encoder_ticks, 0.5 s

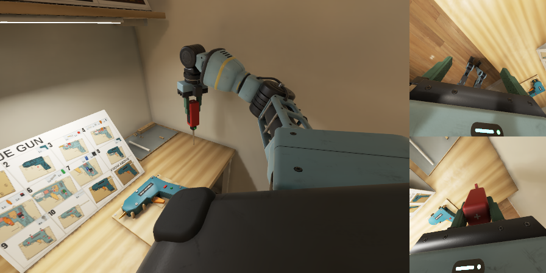R joints 110 85 -64 72 82 -104 24, 415 -684 242, 6 -3 -100, -61 -80 -1, 42. L joints 126 48 -68 106 -75 115 -94, 456 253 330, 0 -1 -100, 41 -91 0, 110. Torso joints 399. Base. Head -70 33. Camera 146 -83 543, 28 -79 -55, -94 -34 0
3305,3011,1324,2873,2983,862,2317,42,3485,2598,1274,3254,1194,3359,984,110,399,0,0,2048,1249,2429

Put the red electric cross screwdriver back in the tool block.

3306,3010,1324,2872,2982,860,2317,32,3485,2598,1274,3253,1194,3359,983,110,399,7,-64,2152,1249,2429
